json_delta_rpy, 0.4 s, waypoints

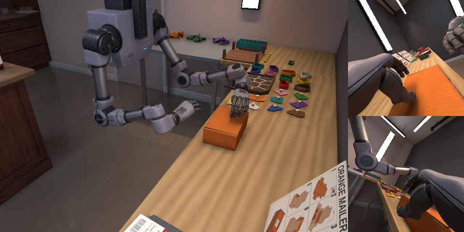R 396 -29 923, 10 79 -60, 31 55 78, 47, tips 15 16 124, 23 78 125, 5 78 125, -14 78 122, -35 79 109. L 588 28 935, 2 -60 -80, -30 76 -58, 49, tips 16 -13 124, 23 -78 125, 5 -78 125, -14 -78 121, -35 -78 109. Base. Camera 851 -1022 1551, -42 75 -51, 88 48 0

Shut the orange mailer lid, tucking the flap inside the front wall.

{"right": {"position": {"x": -15.7, "y": -34.4, "z": 25.0}, "rotation": {"roll": 0.2, "pitch": 0.1, "yaw": 0.1}, "thumb": {"thumb_x": 0.1, "thumb_y": 0.0, "thumb_z": 0.0}, "index": {"index_x": 0.3, "index_y": 0.0, "index_z": 0.0}, "ring": {"ring_x": 0.4, "ring_y": 0.2, "ring_z": 0.0}, "little": {"little_x": -0.2, "little_y": -0.2, "little_z": 0.0}}, "left": {"position": {"x": -1.9, "y": 0.2, "z": -5.5}, "rotation": {"roll": 0.3, "pitch": -1.4, "yaw": 0.5}, "grip": 0.55, "thumb": {"thumb_x": -1.1, "thumb_y": 2.9, "thumb_z": 0.9}, "index": {"index_x": 0.3, "index_y": -0.8, "index_z": 0.0}, "ring": {"ring_x": 0.3, "ring_y": -0.2, "ring_z": 0.0}, "little": {"little_x": 0.1, "little_y": -0.2, "little_z": 0.0}}}
